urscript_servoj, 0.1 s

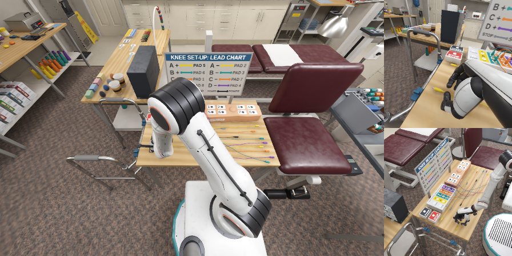R joints -48 39 126 33 -36 41, 456 432 37, 0 45 -89, 100 0 0, 3, tips 25 49 155, 26 84 157, 9 62 105, -14 57 94, -31 55 84. Torso joints 567. Base. Head 0 54. Camera 14 158 864, 58 0 -81, 0 -100 0
servoj([-0.8441, 0.6832, 2.2067, 0.5772, -0.6363, 0.7225])
rq_move(250)
set_thumb([0.025, 0.049, 0.155])
set_index([0.026, 0.084, 0.157])
set_middle([0.009, 0.062, 0.105])
set_ring([-0.014, 0.057, 0.094])
set_little([-0.031, 0.055, 0.084])
set_torso([0.567])
set_base([0.000, 0.000, 0.0000])
set_head([0.0012, 0.9510])

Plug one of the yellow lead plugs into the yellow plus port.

servoj([-0.8557, 0.7247, 2.1595, 0.5959, -0.6309, 0.7101])
set_index([0.025, 0.084, 0.157])
set_middle([0.008, 0.062, 0.105])
set_little([-0.030, 0.055, 0.084])
